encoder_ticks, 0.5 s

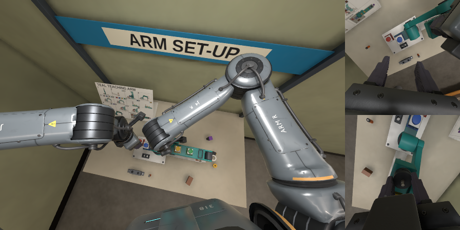R joints 93 4 -109 118 -72 -6 104, 288 17 1073, 0 1 -100, 99 15 0, 38. L joints 114 34 -112 135 -70 8 -52, 330 140 1171, 0 0 -100, -87 -50 0, 55. Torso joints 596. Base. Camera 215 -11 1703, 36 -7 -93, -19 -98 0
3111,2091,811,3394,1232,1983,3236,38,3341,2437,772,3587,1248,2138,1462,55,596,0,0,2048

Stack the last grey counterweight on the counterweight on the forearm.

3116,2085,797,3390,1247,1982,3236,55,3342,2437,773,3588,1248,2139,1462,55,597,0,0,2048
